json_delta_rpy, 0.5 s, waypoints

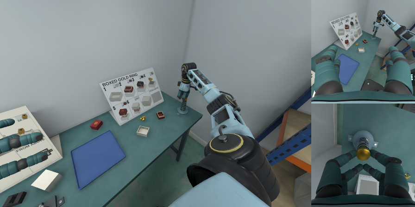R 439 -619 116, 0 0 -100, -23 97 0, 24, tips 18 -20 130, 19 20 131, -19 7 126, -19 -7 126. L 368 56 391, 32 -86 -40, -89 -41 17, 112, tips 19 66 131, 19 -66 131, -19 -66 131, -19 66 131. Base. Camera 117 -60 563, 58 -52 -63, -67 -74 0

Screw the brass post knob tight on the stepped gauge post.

{"right": {"position": {"x": -7.7, "y": -20.0, "z": 1.1}, "rotation": {"roll": -0.3, "pitch": 0.0, "yaw": -70.9}, "grip": 0.08, "thumb": {"thumb_x": 0.1, "thumb_y": 10.0, "thumb_z": -3.2}, "index": {"index_x": 0.0, "index_y": -17.2, "index_z": -6.2}, "middle": {"middle_x": 0.0, "middle_y": -2.1, "middle_z": -0.8}, "ring": {"ring_x": 0.0, "ring_y": 2.1, "ring_z": -0.8}}, "left": {"position": {"x": 0.1, "y": 0.4, "z": -0.1}, "rotation": {"roll": -0.1, "pitch": 0.0, "yaw": 0.0}}}
